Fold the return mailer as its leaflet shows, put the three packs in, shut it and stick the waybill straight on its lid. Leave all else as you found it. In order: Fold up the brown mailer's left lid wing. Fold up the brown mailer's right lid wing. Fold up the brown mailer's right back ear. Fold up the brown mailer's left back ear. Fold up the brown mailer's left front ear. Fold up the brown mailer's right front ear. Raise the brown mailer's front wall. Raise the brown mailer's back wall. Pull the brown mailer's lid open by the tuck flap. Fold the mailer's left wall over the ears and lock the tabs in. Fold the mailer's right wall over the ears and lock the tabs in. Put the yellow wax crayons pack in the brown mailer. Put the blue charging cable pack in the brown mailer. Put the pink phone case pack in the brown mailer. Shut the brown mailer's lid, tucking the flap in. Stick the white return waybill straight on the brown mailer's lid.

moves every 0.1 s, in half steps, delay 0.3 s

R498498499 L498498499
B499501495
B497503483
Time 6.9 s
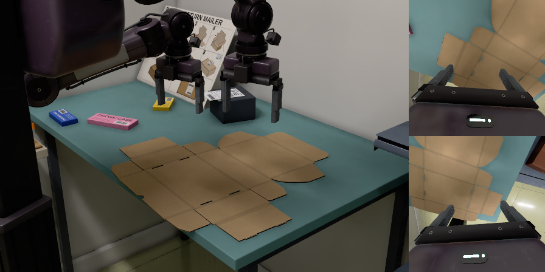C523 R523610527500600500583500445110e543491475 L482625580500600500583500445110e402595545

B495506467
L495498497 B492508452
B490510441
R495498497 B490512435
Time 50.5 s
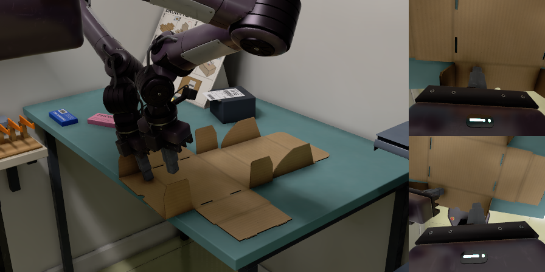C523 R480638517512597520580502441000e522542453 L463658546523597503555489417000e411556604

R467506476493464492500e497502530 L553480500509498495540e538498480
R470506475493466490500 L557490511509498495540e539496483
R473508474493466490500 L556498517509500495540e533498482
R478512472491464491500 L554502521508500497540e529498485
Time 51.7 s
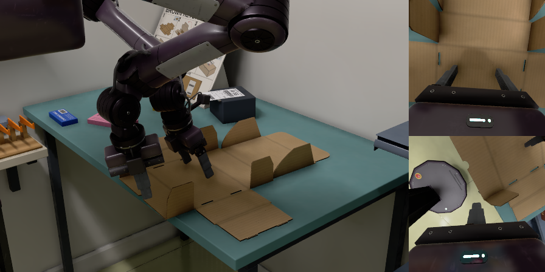C523 R468645500519597515595478524000e520544462 L497655553531593520556499417090e431556592

R518526508493466492500e496508489
R514516509496480494500e500504496
Re501502498
R499500502500498500500
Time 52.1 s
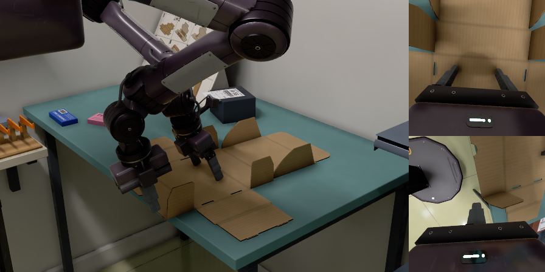C523 R472651497521597514585475546000e520545458 L500657554532592521556500417089e432556591

hold
hold
R507484508e500500480 L498516499
R518468517e504498464 L501520498
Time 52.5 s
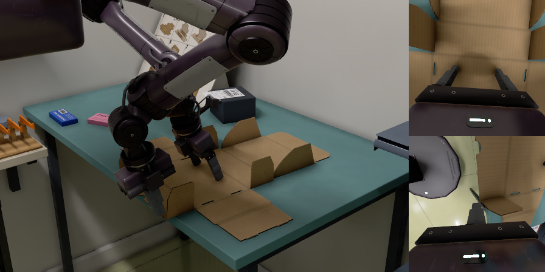C523 R474653499522597514580474555000e520546458 L500657554532592521556500417089e432556591

R529454523
R540446528
R552452535498500504500
R558464541495500506500
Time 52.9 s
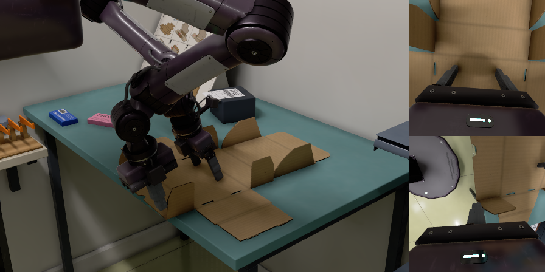C523 R476648501522597514580474555000e521545452 L500657554532592521556500417089e432556590

R566480544490502513500
R566494544486502520500e510470516
R562512542485502522500
R556524537485500522500
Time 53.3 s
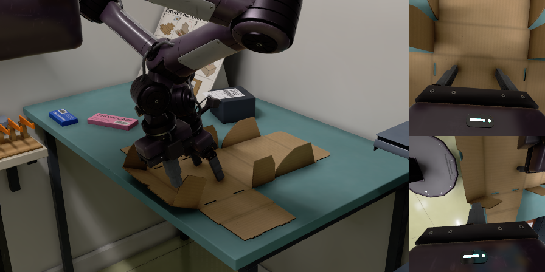C523 R486638508517598511581480556000e523538452 L500657554532592521556500417090e432557590

R531528519491500515500
R508524502 L495514502499500502460
R494518493 L491482509497500505460
L488444521494500508460
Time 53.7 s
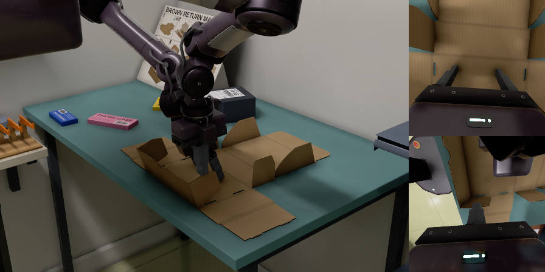C523 R499639517502600500583498556000e524535457 L500657554532592521556500417090e432557590

L493414530494500508500e488462539
R486512487 L493412539494500508460e492456536
R470498475503500493500 L503428554494500508460
R451482464509500485500 L513448572496500509460
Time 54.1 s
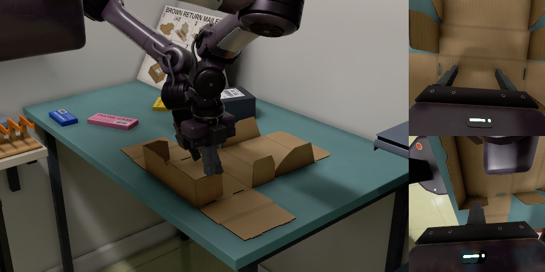C523 R500640518501600501583499556000e524536457 L499650557528594518556500417074e430553596

R439474456512500484500 L520464580496500509460
R441472466512500484540 L524478586493500510460
R467478513503500493540 L526490590493500510500
R498488565496500503540e498498565 L526502585494500508500
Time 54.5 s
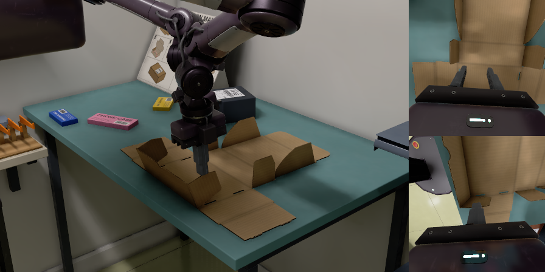C523 R493637513509599506582489556000e524536452 L501636571522597514556500417034e427545602

R515494591494500508540e496492575 L523530568494500508500
R515498591494500508540 L516554545497500507500
R514508584495500506540 L507540519498500504500
R510526573497500507526
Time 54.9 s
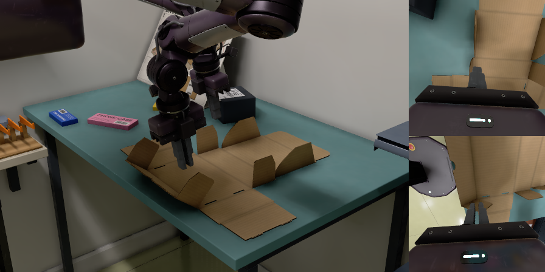C523 R489633519512599508582486555022e523536463 L507635590515598509556500417000e430542601

R506554549496500509500
R502576528496500509500
R500588509497500507500
R500586500497500505500
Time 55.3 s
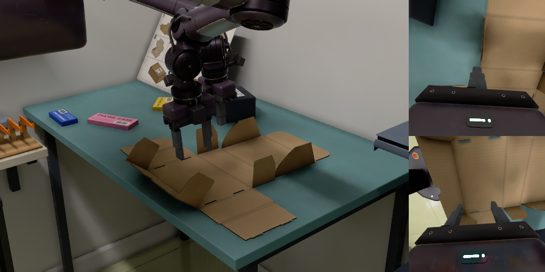C523 R492637537506600503583493556070e519539476 L509642594512599507556500417000e432544599

R499566497498500504500e477528520
R499542497
R497520496
hold
